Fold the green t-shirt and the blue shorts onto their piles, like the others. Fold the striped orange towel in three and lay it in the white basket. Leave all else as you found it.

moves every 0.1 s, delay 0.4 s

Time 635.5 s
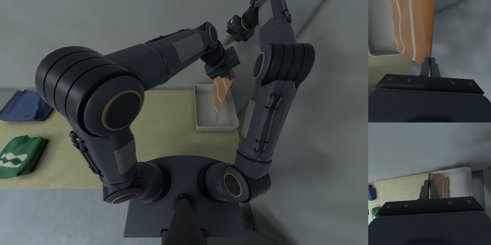C562 R553593412468583545593537498004e556548309 L552593351566573519574433498004e472532276 E500562

hold
hold
hold
hold
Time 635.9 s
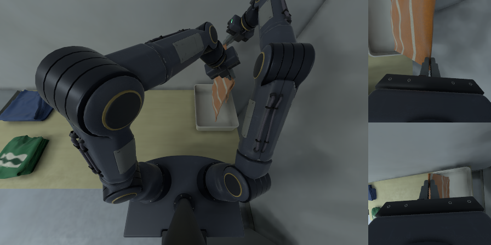C562 R553593412468583545593537498004e556548309 L552593351566573519574433498004e472532276 E500562

hold
hold
hold
hold
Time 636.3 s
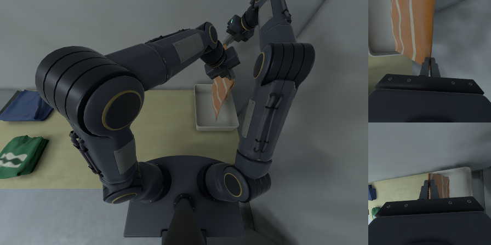C562 R553593412468583545593537498004e556548309 L552593351566573519574433498004e472532276 E500562

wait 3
R502500499 L502500499
R505500500 L506501500
R509501500 L510502500
R511502500500499500500 L512502501
R512503500 L513502501500499499500
R512503501 L513503501
R512504501 L514504501
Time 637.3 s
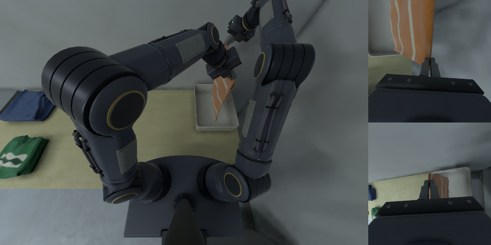C562 R556593413468583545593537498004e557549310 L554593352566573519575433498004e474533276 E500562

R511504501501499500500 L513504501501499500500
R511504501 L513505501
R512504500 L512504500
R512505500500499500500 L512505500
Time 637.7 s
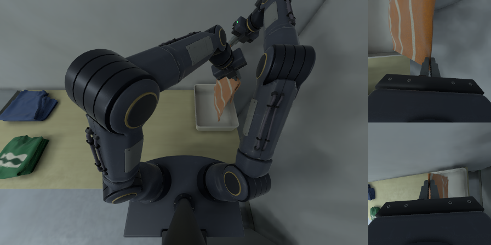C562 R561595414467584544593537498004e560551312 L560595352566573519574433499004e478535278 E500562

R512505500 L512505501500499499500
R511506501 L512507501
R510506501 L512506501
R510507500500499500500 L511507500500499500500
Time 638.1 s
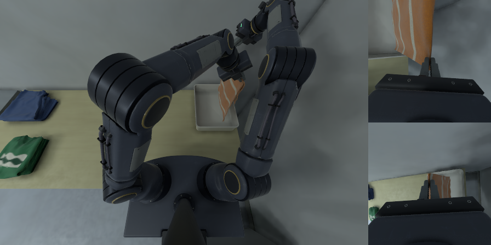C562 R567597414467583544593537499004e563553313 L566597353566573520574433499004e482537279 E500562

R510507500 L511508500
R510508500 L511508500
R510509499 L510509500
R510510499 L509510499
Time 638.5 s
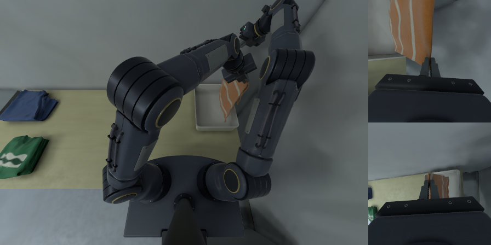C562 R572601415466583544593538500004e566555315 L572601354565573521574433500004e487540281 E500562

R509510499499500500500 L509510498
R508510499 L508510499
R508511498 L507511499
R507512498 L507512498
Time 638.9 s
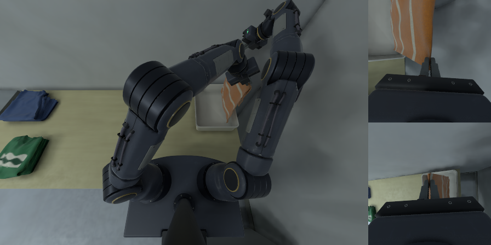C562 R576605415466583544593538500004e568557316 L576605354565573521574433500004e490543282 E500562

R506511498 L507512497
R505509498 L505509498
R503506498 L502506498
R501503498 L500503499
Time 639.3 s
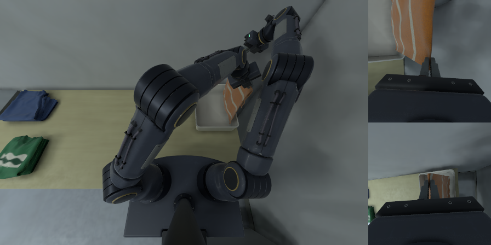C562 R580610415466584543593538500004e570559317 L580610354565573521574433500004e493545284 E500562

R499501498500499500500 Le504503500
L499499499
hold
hold
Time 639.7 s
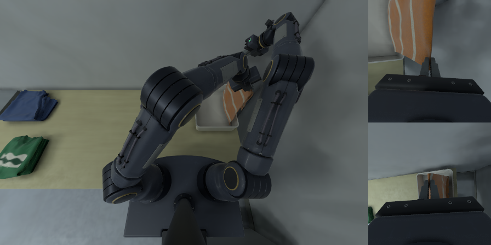C562 R582613415466584543593538500004e571560317 L582613354565573521574433500004e495547284 E500562

hold
hold
hold
hold
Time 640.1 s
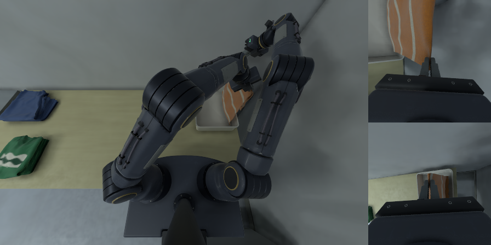C562 R582613415466584542593538500004e571560318 L582613354565573521574433500004e495547284 E500562

hold
R497502499 L497502499
R494506499 L494506499
R490510499499500500500 L490511499
